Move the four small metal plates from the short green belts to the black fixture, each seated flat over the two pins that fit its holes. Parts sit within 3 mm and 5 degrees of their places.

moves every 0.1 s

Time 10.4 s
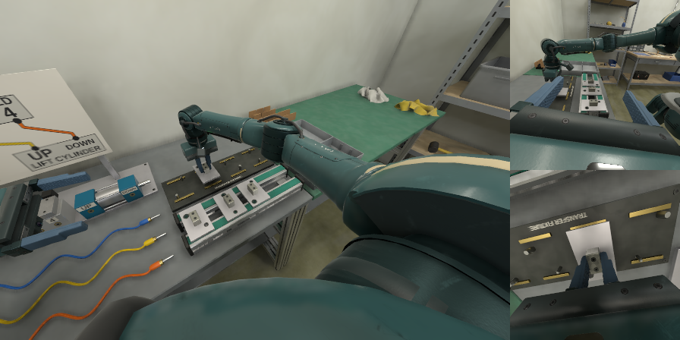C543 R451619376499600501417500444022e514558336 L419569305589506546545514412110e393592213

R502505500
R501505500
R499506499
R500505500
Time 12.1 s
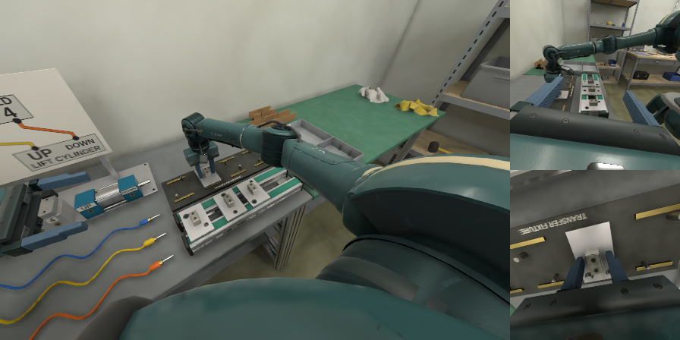C543 R451625376499600500417499444045e514561335 L419570305589506546545514412110e393592213

R500498500
R500496500
R500491500
R500483500
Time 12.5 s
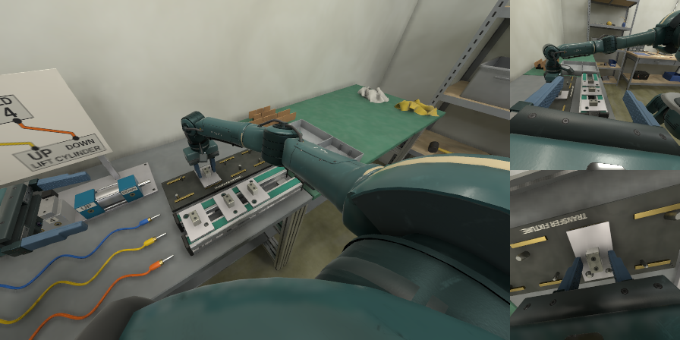C543 R451624376499600500417499444048e514560335 L419569305589506546545514412110e393592213

R501471496
R501463489
R502466470
R502475451
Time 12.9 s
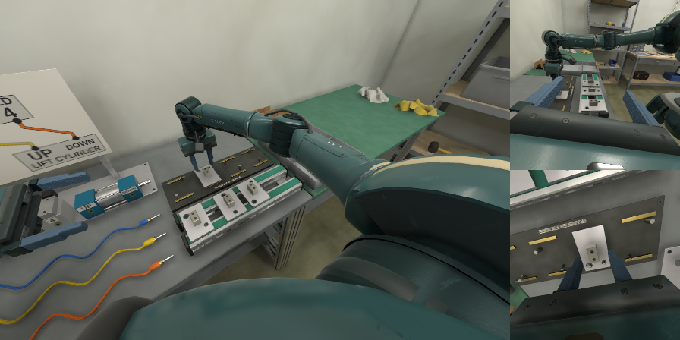C543 R451610371499600501417499444048e521556339 L418569305589506546545514412110e393592213

R504487438e523511504
R504496435499501499500e516512501
R504501435e509512499
R504502435499500499500e504511498
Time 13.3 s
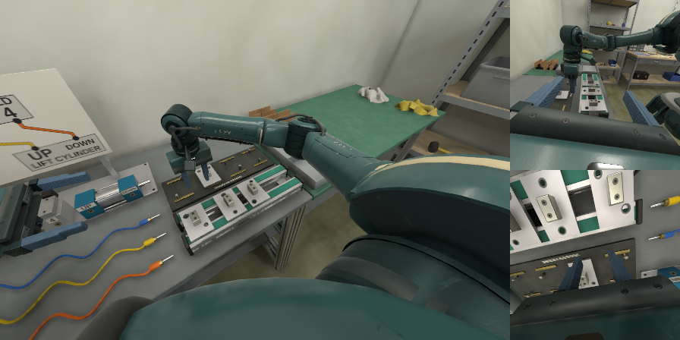C543 R453606345499600501417500445048e528560340 L418569305589506546545514412110e393592213

R503503442e499512496
R502505450499500499500
R501506465
R501506477
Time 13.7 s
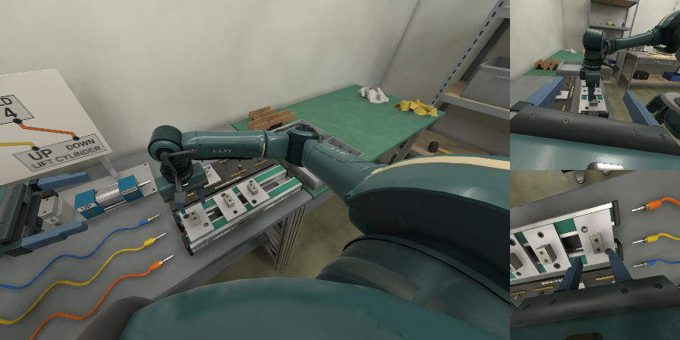C543 R454608325500600501417500445048e528564338 L419570305589506546545514412110e393592213

R501504488
hold
R500500499
hold
hold
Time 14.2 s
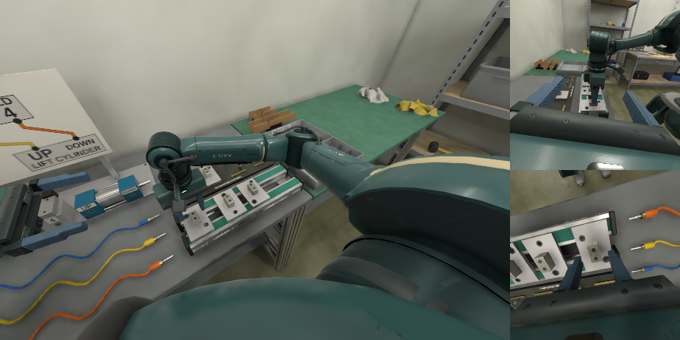C543 R454609322500600500417500445048e527565338 L419570305589506546545514412110e393592213

R500504500
R500509500500500500495
R500515499
R501518499500500500488
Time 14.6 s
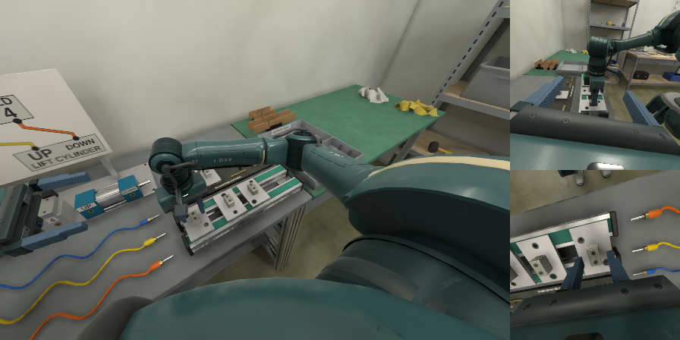C543 R454613321500600500417500445038e528566337 L419570305589506546545514412110e393592213

R501516499
R501512500
R500506500
hold
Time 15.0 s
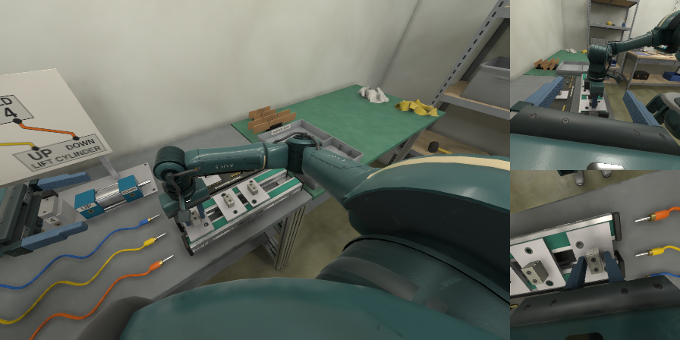C543 R454617321500600500417500445033e528568337 L419570305589506546545514412110e393592213

hold
R500500500500500500480
hold
hold
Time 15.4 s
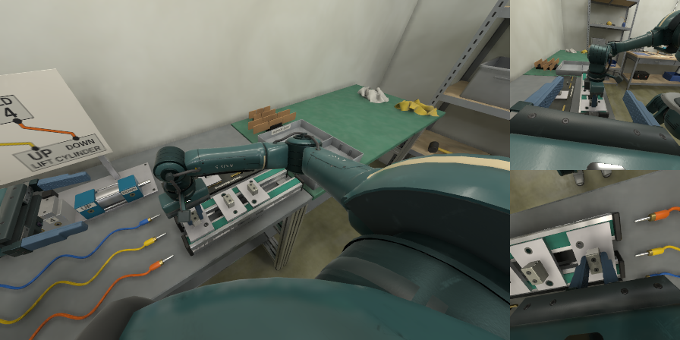C543 R454617321500600500417500445022e528568337 L418570305589506546545514412110e393592213

hold
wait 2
R500492500
R500485503500501500500
R503479515500505500500
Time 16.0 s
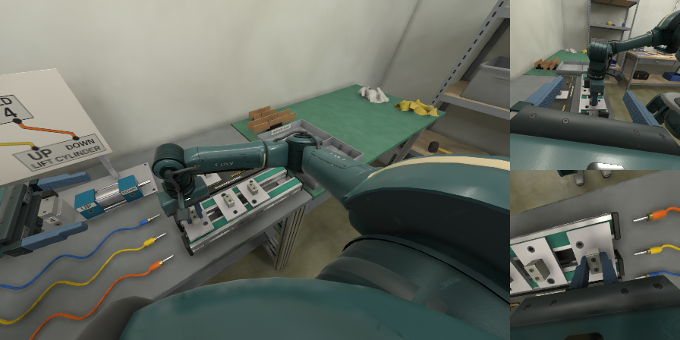C543 R454615321500600500416500445022e528567337 L419570305589506546545514412110e393592213

R508479529500513500500
R511484539500528500500
R512491541500541500500
R511497537501547500500
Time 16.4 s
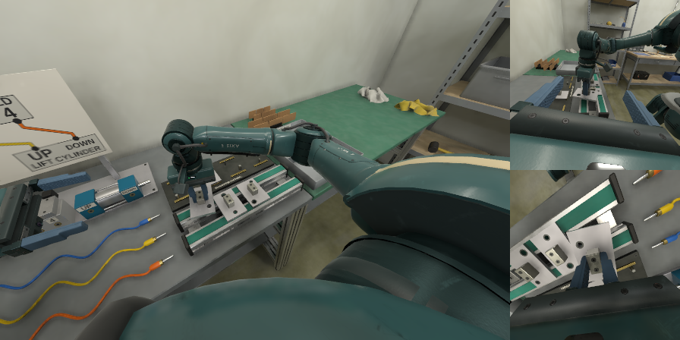C543 R458608336500600500402500479022e533564339 L418570305589506546545514412110e393592213

R509499533501549500500
R508500530501550501500e507505499
R508499530501549501500
R509499529500549500500
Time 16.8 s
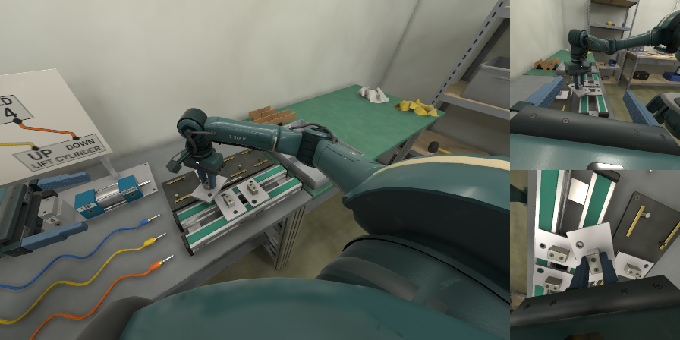C543 R462609349499600500412499547022e536565339 L419570305589506546545514412110e393592213

R508499530500550500500
R508499530501549500500
R508499530501550500500
R509499530501550501500
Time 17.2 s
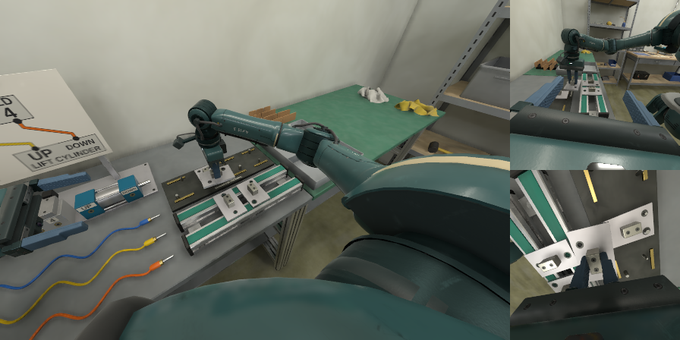C543 R465609361500600500465500594022e537565339 L419570305589506546545514412110e393592213

R509499530500550501500
R509499530500549500500
R508499531501550500500e493501499
R508501533501549500500
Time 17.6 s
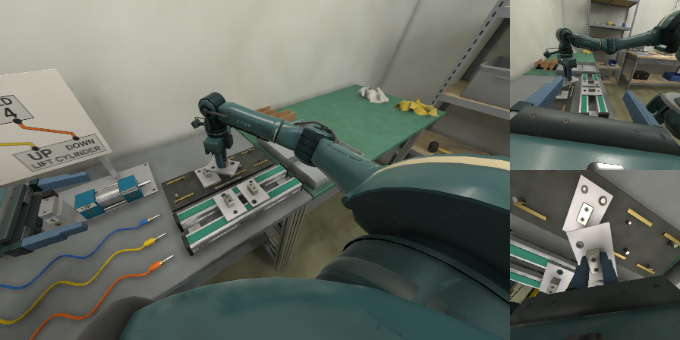C543 R469608374499600500535500594022e536565339 L419570305589506546545514412110e393592213

R510504535500547501500
R510510538500540501500
R509516535501529500500
R507518524501516500500
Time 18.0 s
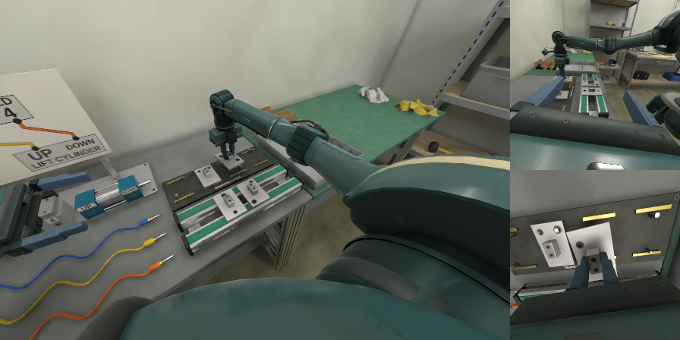C543 R473613389499600499580501560022e530563339 L419570305589506546545514412110e393592213

R503516511
R501513503
R500508500
R500504500
